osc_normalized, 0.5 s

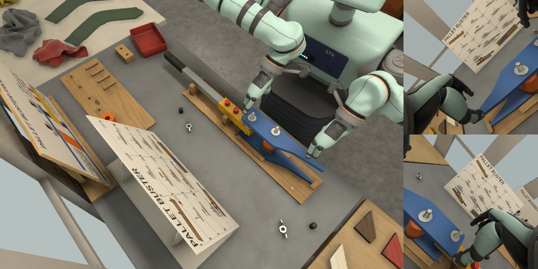R 464 -22 1015, 0 0 -100, 100 -9 0, 46, tips 13 0 104, 13 79 105, 5 37 62. L 468 184 1014, 0 0 -100, -100 4 0, 21, tips 12 -16 104, 13 -63 105, 6 -37 62. Base. Camera 898 191 1669, -35 -35 -87, -69 73 -1

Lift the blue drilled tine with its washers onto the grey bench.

[0.006, -0.006, -0.142, 0.000, 0.000, 0.000, -0.13, 0.000, 0.000, 0.000, 0.000, 0.000, 0.000, 0.000, 0.000, 0.000, 0.005, -0.002, -0.141, 0.000, 0.000, 0.000, 0.47, 0.000, 0.000, 0.000, 0.000, 0.000, 0.000, 0.000, 0.000, 0.000, 0.000, 0.000, 0.000]
